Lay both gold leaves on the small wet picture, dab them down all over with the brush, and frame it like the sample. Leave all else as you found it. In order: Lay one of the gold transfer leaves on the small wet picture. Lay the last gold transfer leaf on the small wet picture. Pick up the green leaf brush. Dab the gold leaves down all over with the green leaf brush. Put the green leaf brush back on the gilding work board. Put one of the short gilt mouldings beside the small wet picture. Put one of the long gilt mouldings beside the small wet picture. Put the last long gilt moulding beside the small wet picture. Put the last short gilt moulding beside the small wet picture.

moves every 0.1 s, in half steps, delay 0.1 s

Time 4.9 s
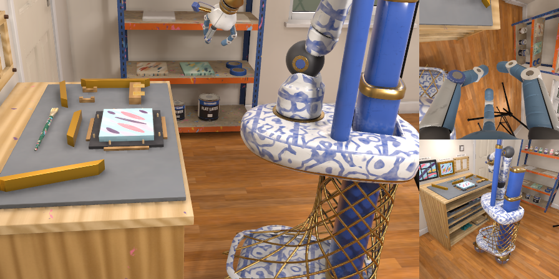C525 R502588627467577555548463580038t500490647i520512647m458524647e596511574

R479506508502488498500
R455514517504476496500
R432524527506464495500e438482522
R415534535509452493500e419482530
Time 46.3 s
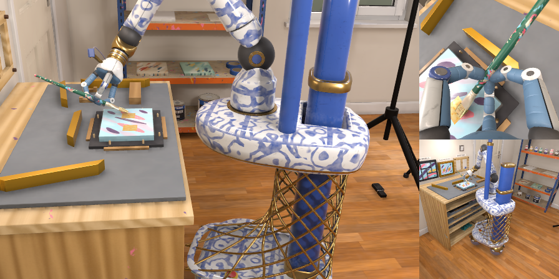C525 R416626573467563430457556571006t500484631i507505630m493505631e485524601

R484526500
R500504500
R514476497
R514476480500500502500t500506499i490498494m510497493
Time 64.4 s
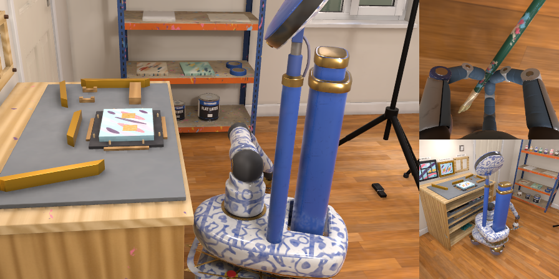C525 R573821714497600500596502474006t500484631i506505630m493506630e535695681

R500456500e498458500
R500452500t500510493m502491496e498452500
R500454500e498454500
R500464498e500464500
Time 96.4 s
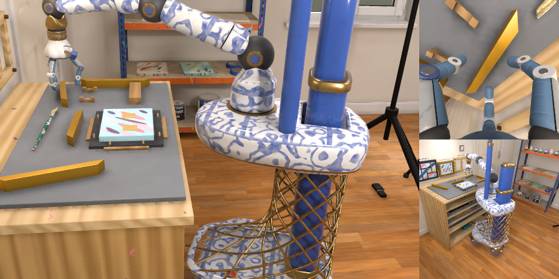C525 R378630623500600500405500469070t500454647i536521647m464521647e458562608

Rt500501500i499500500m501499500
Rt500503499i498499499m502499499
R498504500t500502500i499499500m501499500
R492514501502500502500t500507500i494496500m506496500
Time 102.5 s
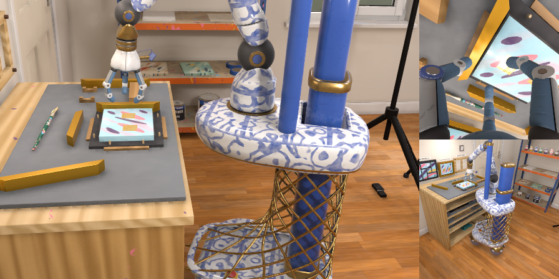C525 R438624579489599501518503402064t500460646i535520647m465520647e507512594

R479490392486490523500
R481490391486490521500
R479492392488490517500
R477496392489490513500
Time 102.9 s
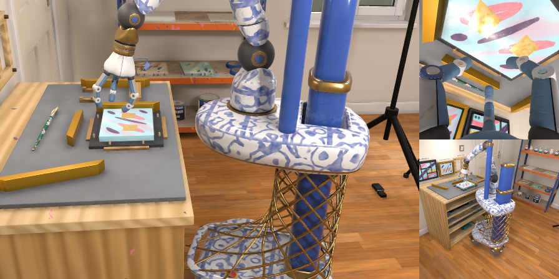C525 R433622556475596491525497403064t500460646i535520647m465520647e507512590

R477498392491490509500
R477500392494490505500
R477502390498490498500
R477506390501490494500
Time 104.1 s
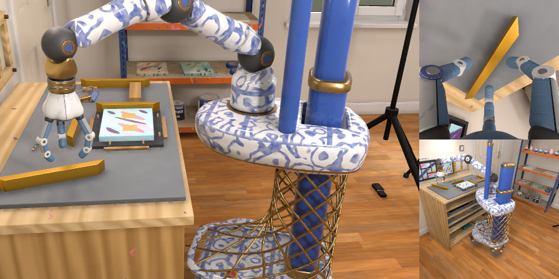C525 R420627490499600499543500410064t500460646i535520647m465520647e476555550

R495520486
hold
hold
hold
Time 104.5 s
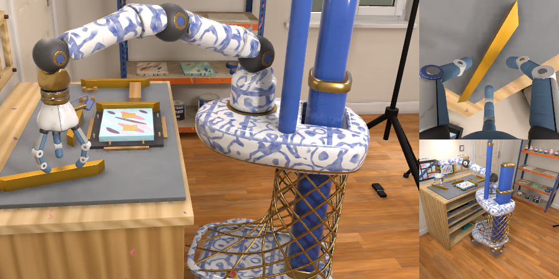C525 R420630489500600500543499410064t500460646i535520647m465520647e475560548

hold
hold
R504512502502498500500t500503500i497498500m503498500
R506524503t500509500i492495500m508495500
R506532503t500512500i490494500m510494500
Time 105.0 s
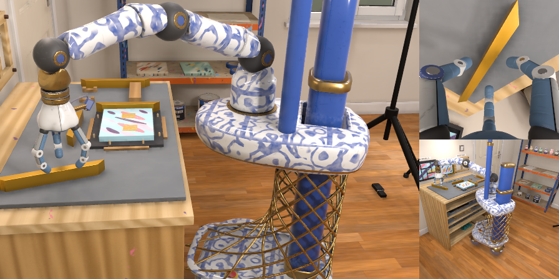C525 R420632489500600500544500410061t500462646i534519647m466519647e475559548

R502530504t500512500i490494500m510494500
R500520502t500512500i489494500m511494500
Rt500506500i495497500m505497500
Rt500504499i494497498m506497498
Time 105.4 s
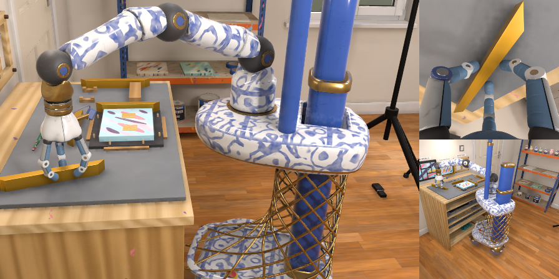C525 R420637489500600500543500410033t500476647i522513647m478512647e475560548

Rt500506497i491495496m509495496
Rt500508497i489494495m510494495
Ri492494496
Rt500509497i496495498m504495498
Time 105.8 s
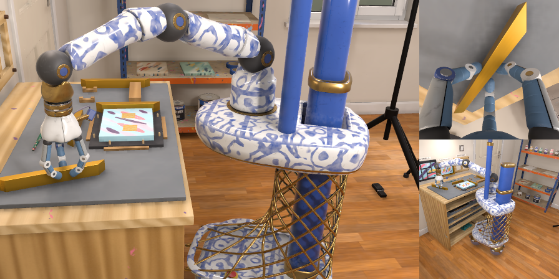C525 R420637489500600500543500410021t500478646i514510644m486510644e475560548

Ri499495499
Rt500510496m501495499
Ri499494499m501494499
hold
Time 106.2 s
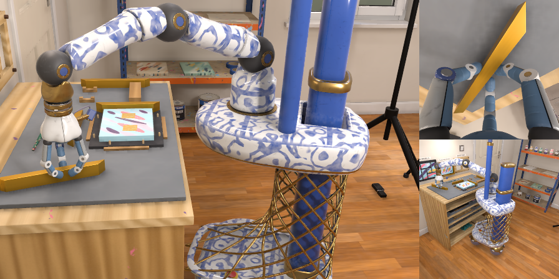C525 R420637489500600500543500410020t500479646i513510644m487510644e475560548

R500496500
R500480500t500509497i500493499m501493499
R502460502
R507444507500506502500
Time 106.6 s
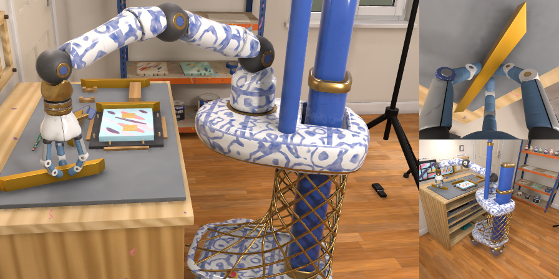C525 R420634489500600500544500410020t500478646i513509644m487509644e475558548

R514436521500516502500t500510496i500494499m500494499
R533450549500538500500t500509496i495496497m504496497
R554468579500558500500
R564478596502570500500
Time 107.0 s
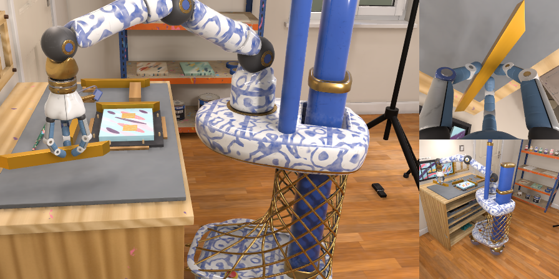C525 R426623496499600501525501403020t500478647i513509644m487509644e482541557

R568482598502572498500
R566486598502572498500
R566490598502574498500i498495498
R568494598502574496500
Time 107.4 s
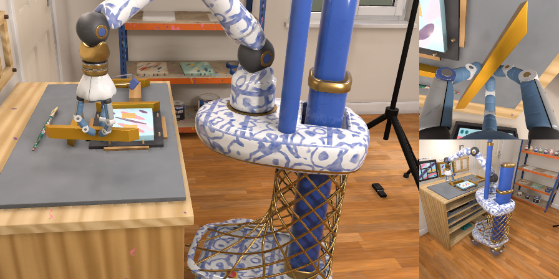C525 R440620517500600502472502404018t500478646i511510643m488510644e496523569

R568496598502574496500
R566502598504574496500
R568506598504574496500
R568508598502572496500i499495499
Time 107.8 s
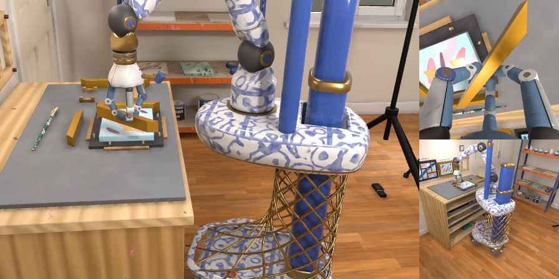C525 R454620538503600503426504433018t500478646i511510643m488510644e510513579

R566512596502570496500
R557520585502562496500
R545528566502552496500i499494498m501494498
R528534541502532498500i497496498m503496498
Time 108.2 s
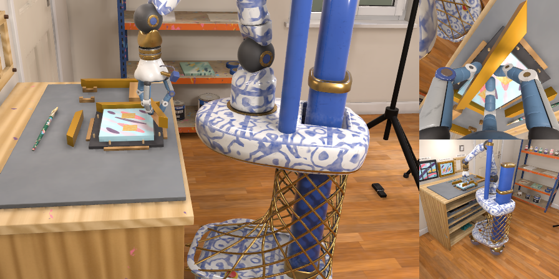C525 R468623557506600501403506475018t500478646i512510644m488510644e520509587

R512534519502514498500
R503522506
hold
hold
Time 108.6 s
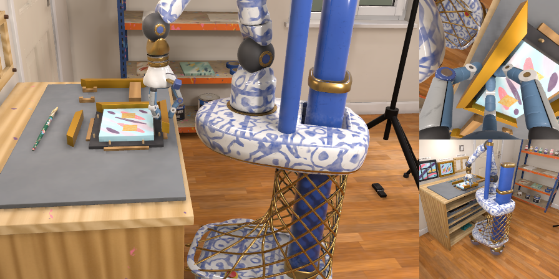C525 R470629561507600501401507486018t500478646i511510643m489510643e518510587

hold
R488504497510498501500
R480508496520498502500i498495499m502495499
R480508496
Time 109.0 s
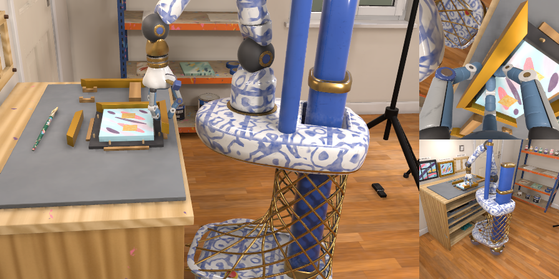C525 R469630561507600506401508485018t500478646i511510643m489510643e515511584

R486506499506500501500
R494506503
R498508500
R500508500
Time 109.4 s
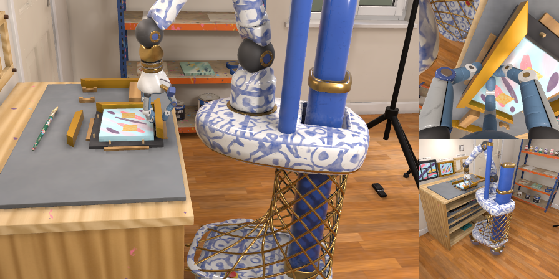C525 R466632561506599511401508486018t500478646i511510644m489510644e512512582

R500506500
hold
R502502500
Ri499494498m502494498
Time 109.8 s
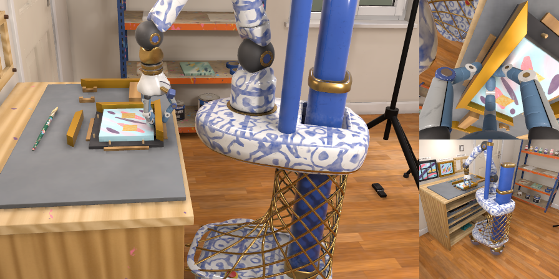C525 R466633561506599511401508486018t500478646i511510644m489510644e512512581

hold
R500498500
R498492500498500502500
R498488500496500502500
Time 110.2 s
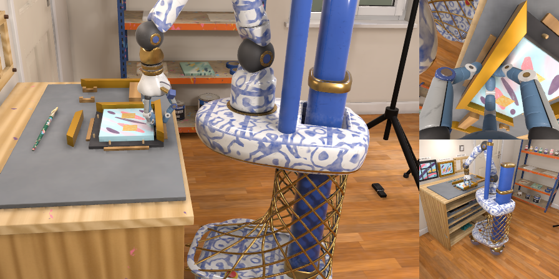C525 R466633561506599511401507486018t500478646i511510644m489509644e513512582

hold
R500500500
R500504500
R500506500
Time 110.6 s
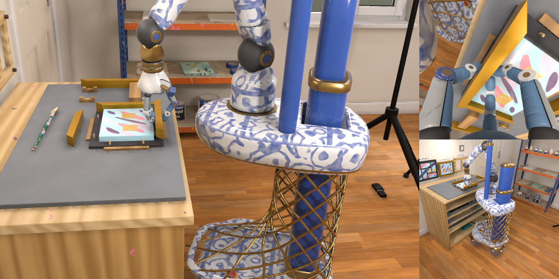C525 R466632561505599510401506486018t500478646i511509643m489509644e513511582

R498506500
R498504500
hold
R500502500
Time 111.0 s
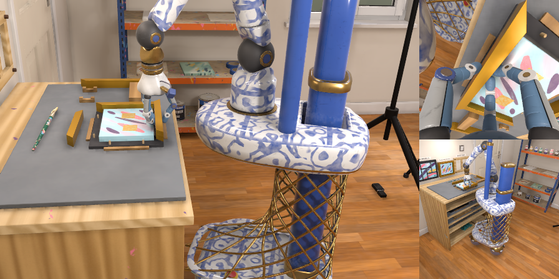C525 R466633561505599510401506486018t500478646i511509643m489509644e512512582

hold
hold
R500498500t500506498i499496499m501496498
R500496500t500502499i500499499m500499499
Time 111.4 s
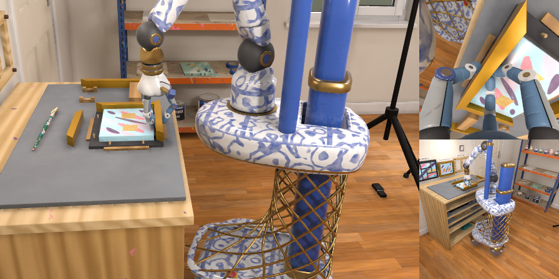C525 R466633561505599510401506486018t500478646i511509643m489509644e512512582

R500494498t500499500i501500500m499500500
R500488498t500499500i501501500m499501501
R500474500t500499499i502501500m498501500
R497462506498502502500t500498499i503501500m497501500
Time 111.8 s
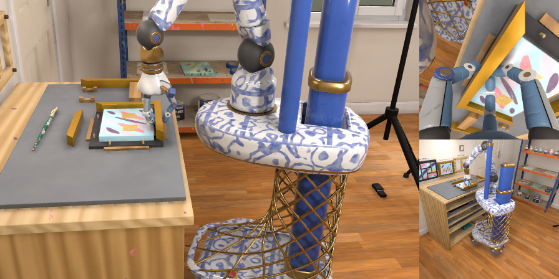C525 R466631561505599510401506485021t500476647i512510643m488510644e514511583

R483462534495514509500t500495500i507503501m492504501
R468470565489530515500t500489500i514506502m486507502
R457480589484540522500t500485501i519509503m482509503
R450486600484544526500t500489500i516507502m485507501
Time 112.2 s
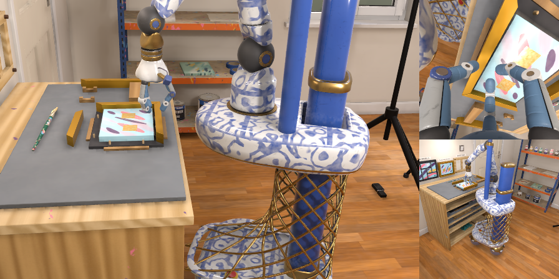C525 R460624570498600503400498500039t500468646i521514645m479514645e521508591

R448490602489544529500m490504501
R446492602493546529500
R446492600495546527500i502501500
R444494602496548522500
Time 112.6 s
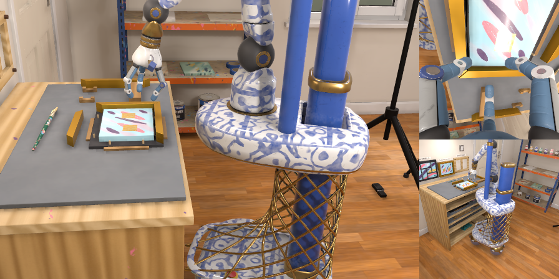C525 R448622591478597499408480534062t500460646i533519646m467520647e524508595

R446498602497548514500m499500500
R444500602499548508500
R442504602498548500500
R442506600497548494500e419524494
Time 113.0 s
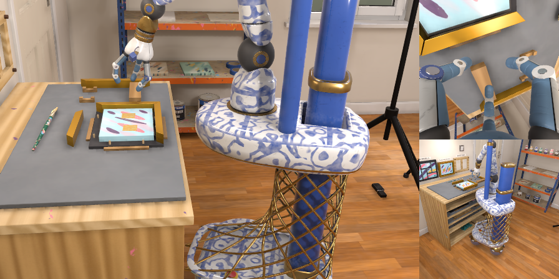C525 R436621613470595506428474564063t500460646i534520646m466520647e514510596

R440508601497546488500
R442508600496546484500
R440510602492548481500
R442512600488548481500
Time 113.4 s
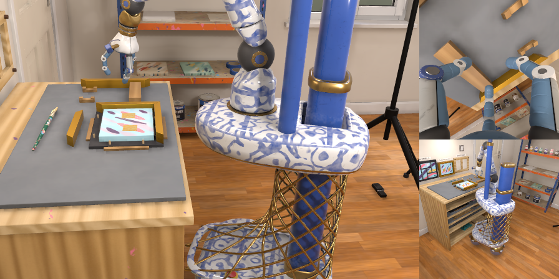C525 R423623635483598510453483587063t500460646i534520646m466520647e492520598

R443514598484544483500
R447516592484542485500
R464522564489528491500
R481528532496514496500
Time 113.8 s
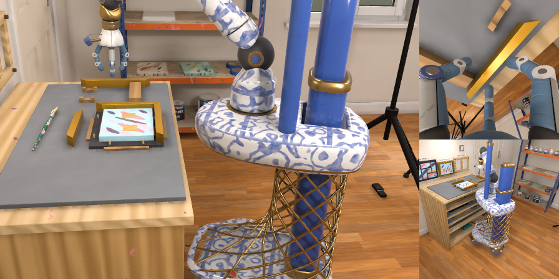C525 R412627655499600501482499598063t500460646i534520646m466520647e474537610

R493516511
R496506502
hold
hold
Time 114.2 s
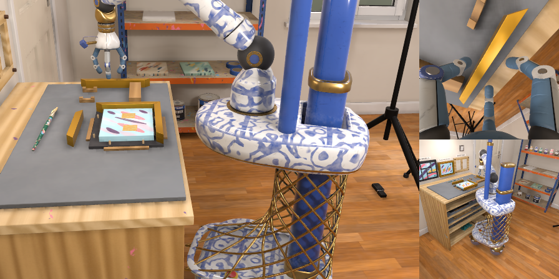C525 R410630657500600500485500599063t500460646i534520646m466520647e472539611

R495508494t500502500i498499500m502499500
R491520491498500500500t500508500i493496500m507496500
R493530493t500511500i490494500m510494500
R498532498t500511500i490494500m510494500
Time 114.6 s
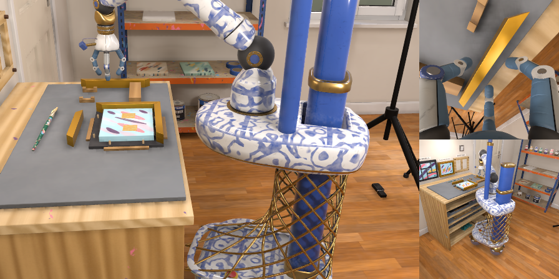C525 R409633656500600500485500599055t500464646i531518646m469518647e470541612

R500520500t500511500i490494500m511494500
Rt500511500i490494500m510494500
Rt500502499i497498499m504498498
Rt500506498i492496497m508495497
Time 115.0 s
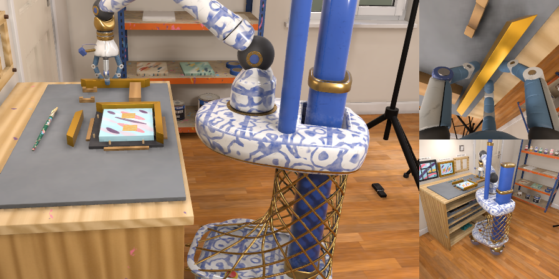C525 R409636656500600500485500599029t500477647i519511647m481511647e470542612

Rt500508496i490494495m510494495
hold
Rt500508497i494495497
Rt500509497i498495499m503495498
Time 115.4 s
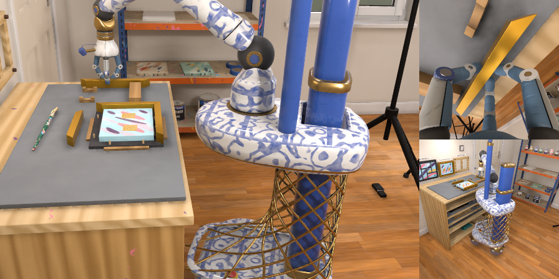C525 R409636656500600500485500599019t500478646i512510644m488510644e470542612

Ri499495499m501494499
hold
hold
R500496500i500494498m501493498
R500482500
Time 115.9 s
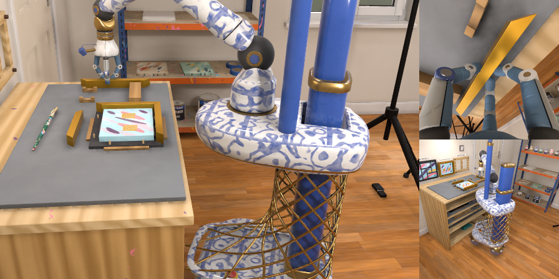C525 R409636656500600500485500599019t500478646i512510644m488509644e470542612

R502464500
R501448494500498500500i501494499
R500440482500492500500
R503450449500478500500
